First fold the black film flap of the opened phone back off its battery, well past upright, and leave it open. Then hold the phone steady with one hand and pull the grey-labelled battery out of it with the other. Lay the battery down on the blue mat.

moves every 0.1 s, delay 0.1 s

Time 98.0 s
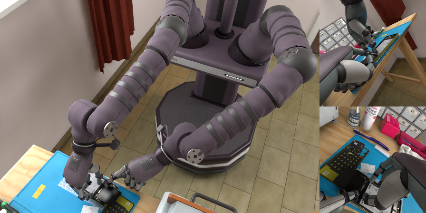C551 R451701335516599501453508412014t515522640i515566641m507535580r491532570l478532563e509626426 L477710342464592483582539542000t534411605i529382640m505468567r492471561l479470556e591624387

Ri501494499
hold
Ri500493498
Ri500492498 Li497519505
R501501502i501491498
R501500502i501491498
R501499502i501490498 Li496519505
R501498502i501490497
R501496502i501489497
R501495502
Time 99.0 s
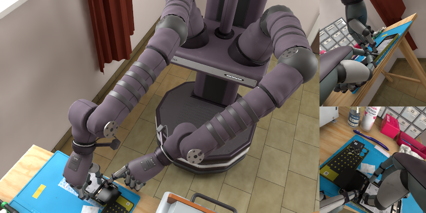C551 R451701335516599501453508412014t515522640i515566642m507535580r491532570l478532563e509626426 L477710342464592483582539542000t534411605i529383640m505468567r492471561l479470556e591624387

R501493502i501488496
R501491502
R500491501i500504501
R500492501i499507502
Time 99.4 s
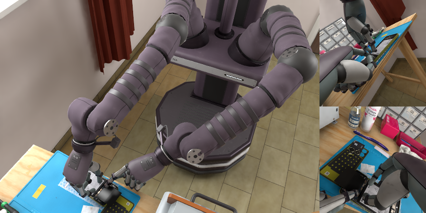C551 R451699336516599501453509412008t515522640i516555638m507535580r491532570l478532563e509624427 L477710342464592483582539542000t534411605i529383640m505468567r492471561l479470556e591624387

R501492501 Li498519505
R502493500i500503501
R503495499500499500500
R504497498500497500500
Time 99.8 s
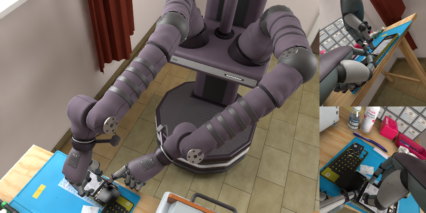C551 R452697335517599501453509412012t515522640i515562640m507535580r491532570l478532563e510623427 L477710342465592483582539542000t534411605i530382640m505468567r492471561l479470556e591624387

R504500497500495500500
R503503497500493500500
R501505497
R500506497
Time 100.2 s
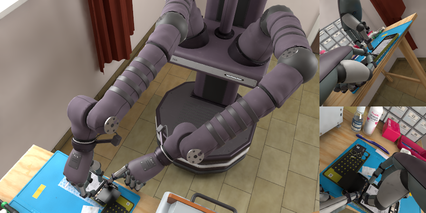C551 R453697334516599502458509410012t515522640i515562640m507535580r491532570l478532563e508624427 L477710342465592483582539542000t534411605i530382640m505468567r492471561l479470556e591624387

R498506496
R497505494t500497500i500503500
R496501493t500491500i500509500
R496497493t500497500i500503500
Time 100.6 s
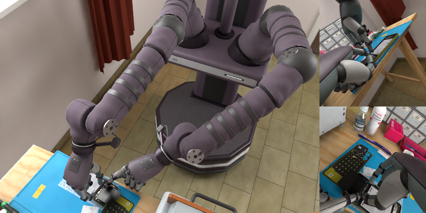C551 R452699333516599502459509409014t515520640i515564641m507535580r491532570l478532563e506627426 L477710342465592483582539542000t534411605i530382640m505468567r492471561l479470556e591624387

R494493496498499501500t500488500i500511500
R492492501497499502500t500490500i500510500
R491494507496498504500
R489496512495498505500
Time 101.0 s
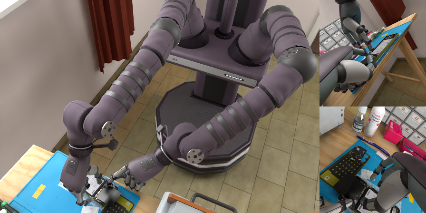C551 R450697331515599501460507409033t515508640i515577641m506535580r491532570l478532563e504626427 L477710342465592483582539542000t534411605i530382640m505468567r492471561l479470556e591624387

R488500515494498505500
R487501517494498506500
R490501514495499505500
R491500512496499504500
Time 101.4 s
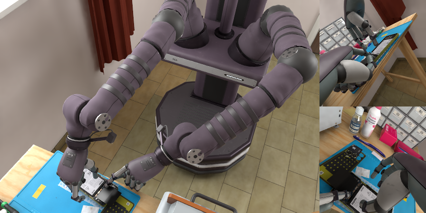C551 R446697335509599495462499408036t515506640i515578641m506535580r491532570l478532563e507619428 L477710342465592483582539542000t534411605i530382640m505468567r492471561l479470556e591624387

R495500508
hold
hold
hold
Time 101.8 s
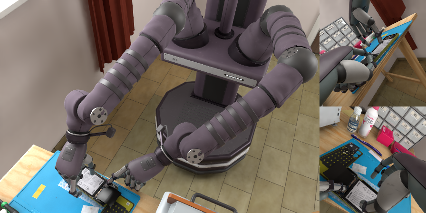C551 R445697338507599492463495407036t515506640i515578641m506535580r491532570l478532563e507617429 L477710342465592483582539542000t534411605i530382640m505468567r492471561l479470556e591624387

R500500500500501500500t500505500i500497500
R501500498500503499500t500514500i500488500
R503501497501505497500t500512500
R504501495502506496500i500488500
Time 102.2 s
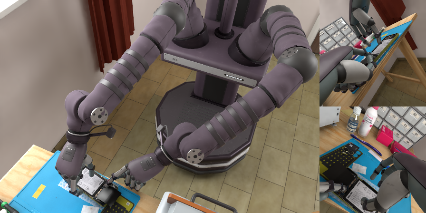C551 R445697337508599492460496408020t515517640i515569641m506535580r491532570l478532563e507617429 L477710342465592483582539542000t534411605i530382640m505468567r492471561l479470556e591624387

R505501495503507495500i500495500 Li497520505
R504501495503508495500i500495500
R504501495502508495500t500503500i500497500
R504502495502508495500t500501500i500499500 Li497520506
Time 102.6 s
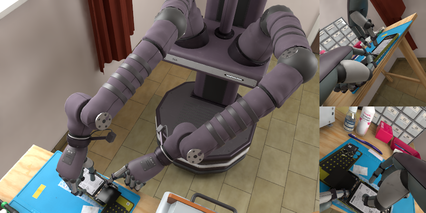C551 R447698336513599495453501412014t515520640i515562641m506535580r491532570l478532563e508621428 L477710342465592483582539542000t534411605i529382640m505468567r492471561l479470556e591624387

R504501495502508495500t500507498i500494498m500500499r500500499l500500499
R505502495503508495500t500501500i500499500m500499500r501500500
R505501495503508495500t500505499i500495499m500500499r500500499l500500499
R505502495503507495500t501508499i501492498m500500496r500501497l500500497
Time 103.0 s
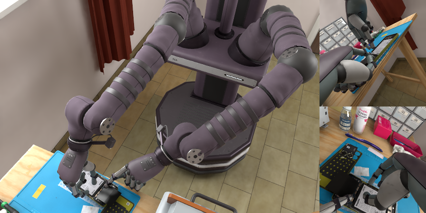C551 R448698334518598496445506416008t515524639i515559640m507535579r491532569l478532562e508625427 L477710342465592483582539542000t534411605i529382640m505468567r492471561l479470556e591624387

R504502496502506496500t500500501i500502500m500500501r500500501l500500501
R503503498501505497500t500497500
R502503499t499495501i499506502m500500503l500500502
R502505500t500498500 Li497521505
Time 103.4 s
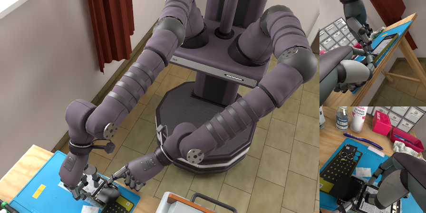C551 R450699333521598497441510420008t515524639i515560640m507535580r491532570l478532563e507627426 L477710342465592483582539542000t534411605i529382640m505468567r492471561l479470556e591624387

R501506501
R501507501 Li497522505
R501505503
R502503503e504503499
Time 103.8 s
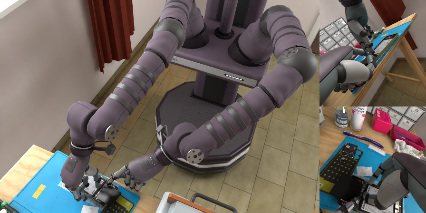C551 R450701333521598496440510420009t515524640i515561641m507535580r491532570l478532563e508628426 L477710342465592483582539542000t534411605i529382640m505468567r492471561l479470556e591624387

R503501504
R503500505 Li497521506
R503500505
R503500505i500497499
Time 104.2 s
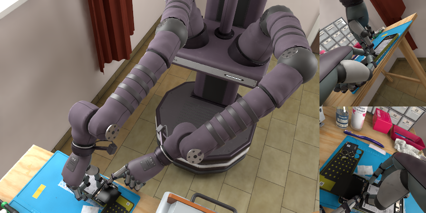C551 R451701334521598496440510420010t515524640i515563641m507535580r491532570l478532563e510627426 L477710342465592483582539542000t534411605i529382640m505468567r492471561l479470556e591624387

R503499504
R502498504i500494498
R501496503
R501495502i501491498
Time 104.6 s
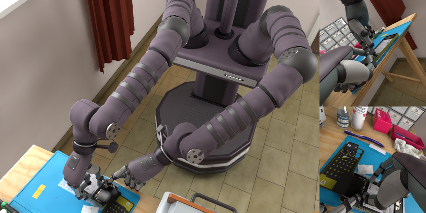C551 R451701334521598496440510420011t515523640i514565641m507535580r491532570l478532563e510626426 L477710342464592483582539542000t534411605i529382640m505468567r492471561l479470556e591624387

R501493502i501492498
R501492502i501491498
R501491502i501490497
R501491502i501489497
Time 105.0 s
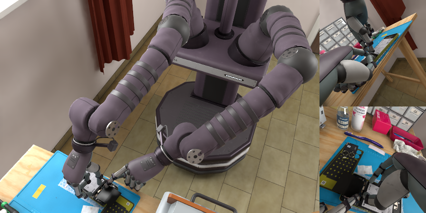C551 R451699334521598496440510420011t515523640i515565642m507535580r491532570l478532563e511625426 L477710342464592483582539542000t534411605i529382640m505468567r492471561l479470556e591624387

R502492502i501489497 Li498522506
R502494502i501488497
hold
R501499502501500499500i501488496
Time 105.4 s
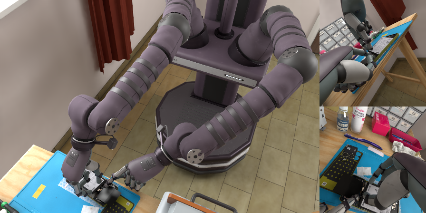C551 R451696334521598496440509420010t515523640i515563641m507535580r491532570l478532563e511624427 L477710342464592483582539542000t534411605i530382640m505468567r492471561l479470556e591624387

hold
Ri502488496
Li497522505
hold
R503501502501498500500i501488496 Li496522505
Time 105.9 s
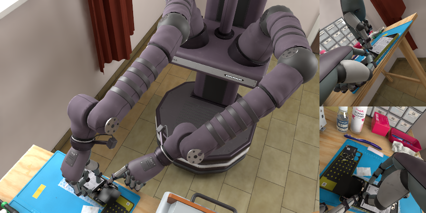C551 R451696334521598496440510420010t515523640i516561641m507535580r491532570l478532563e510624427 L477710342464592483582539542000t534411605i530383640m505468567r492471561l479470556e591624387

R503501501501495500500
R504501499501491499500
R505502498500488499500
R505503498500487499500 Li497521506
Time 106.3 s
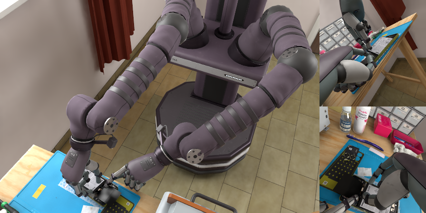C551 R451696334521598498446510416009t515523640i515561640m507535580r491532570l478532563e508624427 L477710342464592483582539542000t534411605i529383640m505468567r492471561l479470556e591624387

R506503498500488499500
R504503500501491499500
hold
hold
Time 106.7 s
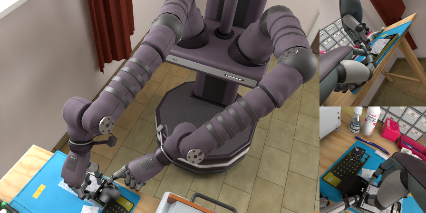C551 R452696333522598500456510411009t515523640i515561640m507535580r491532570l478532563e505625427 L477710342464592483582539542000t534411605i529382640m505468567r492471561l479470556e591624387

hold
Ri501488497
hold
hold
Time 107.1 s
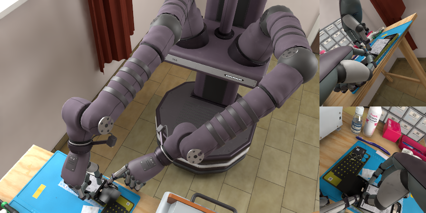C551 R453696333522598500456510411009t515523640i515561641m507535580r491532570l478532563e505625427 L477710342464592483582539542000t534411605i529382640m505468567r492471561l479470556e591624387

R501503502i501488496 Li497521505
R501504502
R501507501
R501508501
R500508499
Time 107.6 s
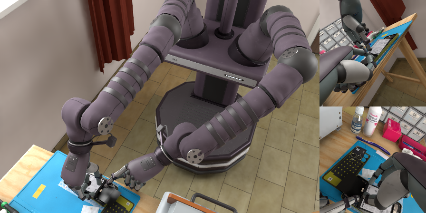C551 R452697333522598500456510411009t515523640i515560641m507535580r491532570l478532563e504626427 L477710342464592483582539542000t534411605i529383640m505468567r492471561l479470556e591624387

R500506497t500495500i501494497
R499503495t500493500i501497497
R498498494500500500500t500495500
R496494496499499501500t500487500i500513500
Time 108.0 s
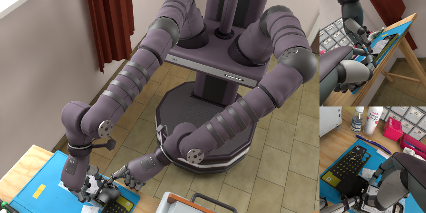C551 R452699331522598501456511411013t515518640i516557638m507535580r491532570l478532563e502629427 L477710342465592483582539542000t534411605i529383640m505468567r492471561l479470556e591624387

R494491499498499502500t500488500i499519502
R493493505497498504500i499517502
R492496509496498506500 Li498521506
R491498512496498507500i500503501
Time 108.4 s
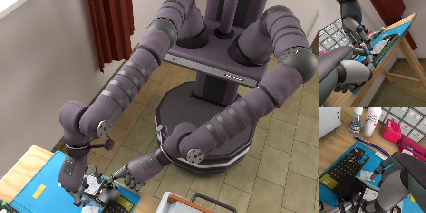C551 R450697331519598499457508410034t515506640i515576640m507535580r491532570l478532563e503626427 L477710342465592483582539542000t534411605i529382640m505468567r492471561l479470556e591624387

R490500514496498507500
R490500514496498507500e512485502
R490501515496498507500
R492500512496498507500
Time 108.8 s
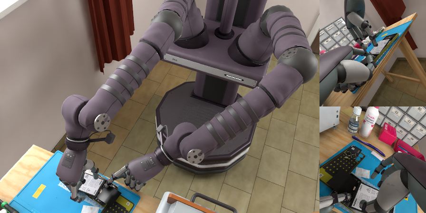C551 R447697335512599495459500409035t515506640i515578641m507535580r491532570l478532563e507621428 L477710342465592483582539542000t534411605i530382640m505468567r492471561l479470556e591624387

R494500510497498505500
R497500506 Li497522506
hold
hold
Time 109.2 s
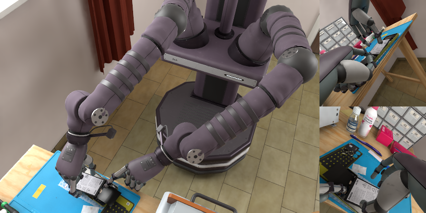C551 R444697337507599492461495408035t515506640i515578641m507535580r491532570l478532563e508617429 L477710342465592483582539542000t534411605i530382640m505468567r492471561l479470556e591624387

Li496522505
hold
R500500501
hold
hold
R500500500
Li498522506
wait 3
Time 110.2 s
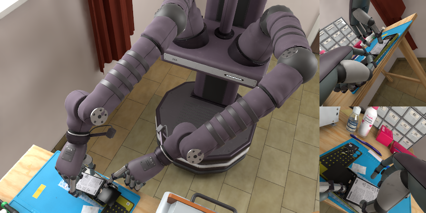C551 R444697337507599492461495408035t515506640i515578641m507535580r491532570l478532563e508618429 L477710342465592483582539542000t534411605i530382640m505468567r492471561l479470556e591624387

hold
R501502501
R501504502
R501507503
R501509503
R500509503
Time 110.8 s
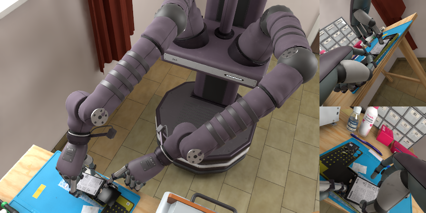C551 R445699338507599492461495408035t515506640i515578641m507535580r491532570l478532563e508618429 L477710342465592483582539542000t534411605i530382640m505468567r492471561l479470556e591624387

R500508502
R500505501
R500504500
Li496523506
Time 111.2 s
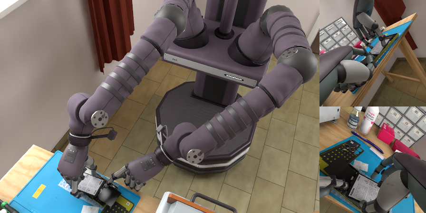C551 R445701338507599492461495408035t515506640i515578641m507535580r491532570l478532563e508618428 L477710342465592483582539542000t534411605i530382640m505468567r492471561l479470556e591624387

hold
hold
Li497523506
Rt500512500i500489500
Rt500504500i500496499r500500499l500500499
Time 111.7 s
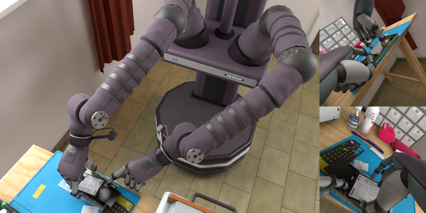C551 R445702338507599492461495408035t515506640i515577641m507535580r491532570l478532563e507619428 L477710342465592483582539542000t534411605i529382640m505468567r492471561l479470556e591624387

Rt501508499i501493498m500500497r500500497l500500497
Rt500510499i501490497m500500496r500500496
Rt501510499m500500496r500500496l500500497
Rm500500496r500500496l500501497
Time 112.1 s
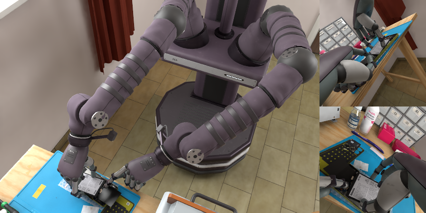C551 R445702338507599492461495408030t515509639i515574640m507535576r491532567l478532560e507619428 L477710342465592483582539542000t534411605i529382640m505468567r492471561l479470556e591624387

Rt501511499i501490498m500500496r500501496l500501497
Rm500500496r500501497l500501497
Rm500500496r500501497l500501497
Rt500510499m500500496r500501497l500501497 Li498524506
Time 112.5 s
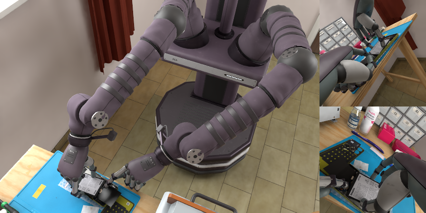C551 R445702338507599492461495408030t515509639i515574640m507535571r491533562l478533556e507619428 L477710342465592483582539542000t534411605i529382640m505468567r492471561l479470556e591624387

hold
Rm500501497r500501498l499501498
hold
R501500501m500502498r499502498l499501499
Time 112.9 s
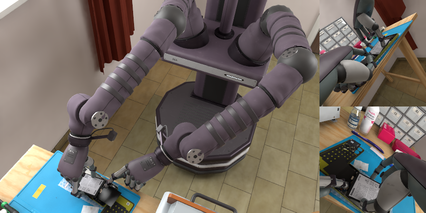C551 R445702338507599492461495408030t515509639i515574640m507536567r491535559l477534553e507619428 L477710342465592483582539542000t534411605i530382640m505468567r492471561l479470556e591624387

R501499501
R501497501
R500495500
R500491500
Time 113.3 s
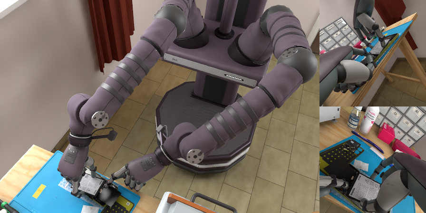C551 R445701338507599492461495408031t515509639i515574640m507537566r490536557l477535552e508618428 L477710342465592483582539542000t534411605i530383640m505468567r492471561l479470556e591624387

R500488500 Li496523506
R499485499
R499485499
R499487499
